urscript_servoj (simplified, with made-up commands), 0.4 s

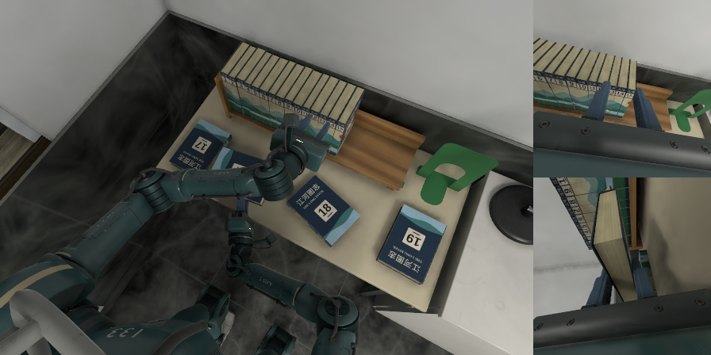R joints 50 1 -113 76 -51 -68 24, 464 147 837, 88 48 0, 5 -9 -99, 29. L joints 60 10 -58 95 -1 -84 -121, 626 13 1082, 92 1 -40, 1 -100 -1, 35. Torso joints 417. Base. Camera 263 -112 1695, 30 24 -92, 50 -87 -7
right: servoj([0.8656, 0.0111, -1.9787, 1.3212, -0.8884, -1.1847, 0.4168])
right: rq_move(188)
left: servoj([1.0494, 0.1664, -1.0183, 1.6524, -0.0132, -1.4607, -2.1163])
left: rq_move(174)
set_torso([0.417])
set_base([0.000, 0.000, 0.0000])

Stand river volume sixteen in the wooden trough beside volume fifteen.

right: servoj([1.0070, 0.1768, -2.0831, 1.5193, -0.9686, -1.2407, 0.1083])
right: rq_move(255)
left: rq_move(173)
set_base([0.000, 0.000, -0.0001])
